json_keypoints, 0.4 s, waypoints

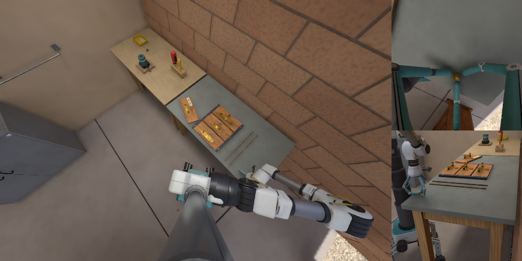R 129 -377 -18, 0 0 -100, -58 -82 0, 28, tips 0 -21 168, 18 10 167, -17 10 167. Base. Camera 29 0 1125, 35 8 -93, 21 -98 -1
{"arm": {"points": [129.0, -377.2, 102.3, 143.0, -357.6, -17.7, 115.1, -396.8, -17.7], "thumb": [0.0, -20.5, 167.8], "index": [18.0, 10.1, 167.5], "middle": [-17.3, 10.1, 167.4]}, "base": [0.0, 0.0, 0.000]}

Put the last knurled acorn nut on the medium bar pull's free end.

{"arm": {"points": [128.9, -377.5, 102.4, 139.7, -362.4, -17.6, 118.2, -392.7, -17.7], "thumb": [0.0, -14.1, 167.8], "index": [14.0, 8.1, 167.5], "middle": [-13.3, 7.1, 167.4]}, "base": [0.1, 0.0, 0.000]}
